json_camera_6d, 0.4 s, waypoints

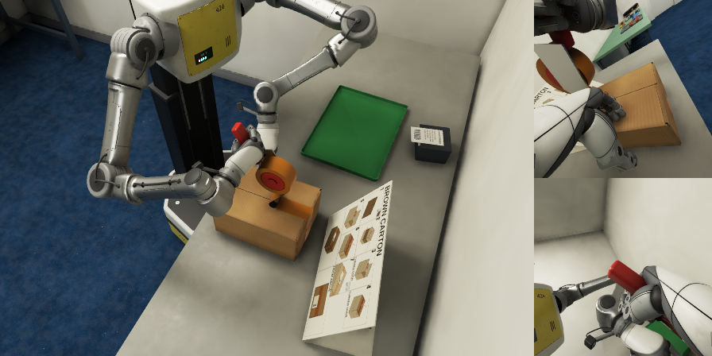R -56 -139 1177, -2 -70 71, 85 -38 -36, 0, tips 23 67 116, 21 43 72, 5 41 72, -11 38 67. L -12 -45 1359, 2 61 79, -1 -79 61, 69, tips 12 -8 134, 24 -94 135, 6 -93 134, -11 -94 131. Base. Camera 1992, -1 -60 -80
{"right": {"position": [-0.056, -0.139, 1.177], "rotation": [-0.527, -0.599, -0.602, 0.850, -0.384, -0.361], "gripper": 0.000, "thumb": [0.023, 0.067, 0.116], "index": [0.021, 0.043, 0.072], "middle": [0.005, 0.041, 0.072], "ring": [-0.011, 0.038, 0.067]}, "left": {"position": [-0.012, -0.045, 1.359], "rotation": [-1.000, 0.020, 0.005, -0.013, -0.792, 0.610], "gripper": 0.069, "thumb": [0.012, -0.008, 0.134], "index": [0.024, -0.094, 0.135], "middle": [0.006, -0.093, 0.134], "ring": [-0.011, -0.094, 0.131]}, "base": [0.000, 0.000, 0.000]}

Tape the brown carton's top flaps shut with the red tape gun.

{"right": {"position": [-0.118, -0.151, 1.205], "rotation": [-0.581, -0.578, -0.573, 0.814, -0.425, -0.396], "gripper": 0.000, "thumb": [0.029, 0.091, 0.095], "index": [0.019, 0.044, 0.065], "middle": [0.005, 0.043, 0.067], "ring": [-0.012, 0.040, 0.062]}, "left": {"position": [-0.012, -0.041, 1.366], "rotation": [-1.000, 0.031, -0.006, -0.028, -0.803, 0.596], "gripper": 0.070, "thumb": [0.012, -0.010, 0.134], "index": [0.025, -0.092, 0.135], "middle": [0.007, -0.095, 0.136], "ring": [-0.011, -0.094, 0.131]}, "base": [0.000, 0.000, 0.000]}
